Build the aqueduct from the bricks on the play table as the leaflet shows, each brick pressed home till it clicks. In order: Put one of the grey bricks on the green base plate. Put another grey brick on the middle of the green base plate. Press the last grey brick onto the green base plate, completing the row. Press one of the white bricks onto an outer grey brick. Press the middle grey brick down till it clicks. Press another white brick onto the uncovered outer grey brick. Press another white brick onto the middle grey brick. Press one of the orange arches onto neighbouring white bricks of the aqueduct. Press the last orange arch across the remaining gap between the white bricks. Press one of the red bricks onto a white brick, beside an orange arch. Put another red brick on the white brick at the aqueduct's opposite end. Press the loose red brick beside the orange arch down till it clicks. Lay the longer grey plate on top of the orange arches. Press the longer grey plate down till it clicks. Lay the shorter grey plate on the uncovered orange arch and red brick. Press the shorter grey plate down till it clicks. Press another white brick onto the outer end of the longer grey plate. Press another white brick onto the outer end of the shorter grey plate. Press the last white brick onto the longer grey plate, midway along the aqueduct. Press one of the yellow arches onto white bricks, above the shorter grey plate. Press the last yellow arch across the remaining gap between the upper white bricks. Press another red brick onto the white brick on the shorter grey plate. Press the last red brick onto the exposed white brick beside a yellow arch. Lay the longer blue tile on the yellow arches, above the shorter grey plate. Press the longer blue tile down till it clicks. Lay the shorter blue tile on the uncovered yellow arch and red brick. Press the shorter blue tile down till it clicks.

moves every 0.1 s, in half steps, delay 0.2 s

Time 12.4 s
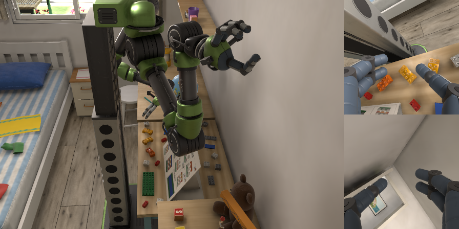C537 R540564401537447424449420531044t500469646i512529646m488529646e513664441 L470777621440577477521543588044t500531646i512470647m488470647e419697635

hold
hold
hold
hold
hold
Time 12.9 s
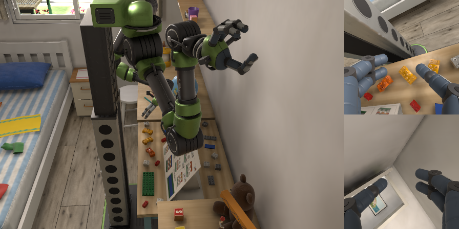C537 R539563401537447424449420531044t500469646i512529646m488529646e514664441 L469777621440577477521543588044t500531646i512470647m488470647e420697635

hold
hold
hold
hold
hold
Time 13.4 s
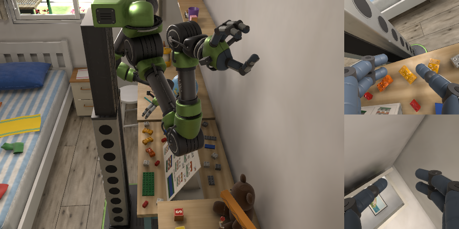C537 R539563401537447424449420531044t500469646i512529646m488529646e514664441 L469777621440577477521543588044t500531646i512470647m488470647e420697635

L522506509503498493500
L545512516509498484500
L577520528513498475500
L601528533515500469500
L620532541514502467500
L633536544513504469500
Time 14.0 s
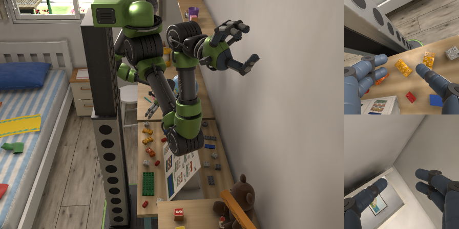C537 R539563401537447424449420531044t500469646i512529646m488529646e514664441 L475779622446581479523538589044t500531646i512470647m488470647e421698633

L637536546511506472500
L639538546511506474500
L639538546510506476500
L639538546508508475500
L637538546507508477500
